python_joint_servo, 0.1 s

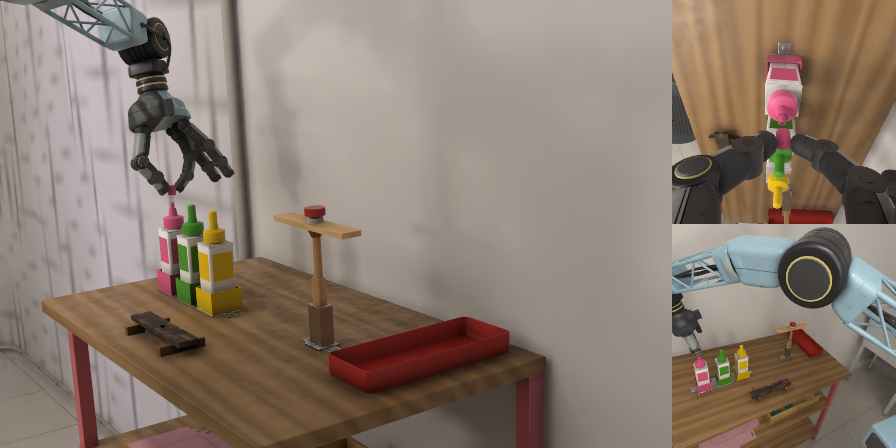R joints -53 62 -12 50 -1 77 38, 680 600 221, 4 -24 -97, 99 14 1, 11, tips 0 -18 176, 30 109 169, 0 16 178, -30 109 168. Torso joints 583. Camera 165 -1229 516, 42 88 -21, 90 -44 -5
arm.servo_j([-0.917, 1.083, -0.209, 0.881, -0.017, 1.337, 0.670])
arm.gripper.move(0.011)
arm.move_thumb(0.000, -0.018, 0.176)
arm.move_index(0.030, 0.109, 0.169)
arm.move_middle(0.000, 0.016, 0.178)
arm.move_ring(-0.030, 0.109, 0.168)
torso.move(0.583)

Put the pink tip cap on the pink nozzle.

arm.servo_j([-0.918, 1.086, -0.209, 0.886, -0.017, 1.329, 0.671])
arm.gripper.move(0.000)
arm.move_thumb(0.000, -0.016, 0.175)
arm.move_middle(0.000, 0.012, 0.176)
arm.move_ring(-0.030, 0.110, 0.168)
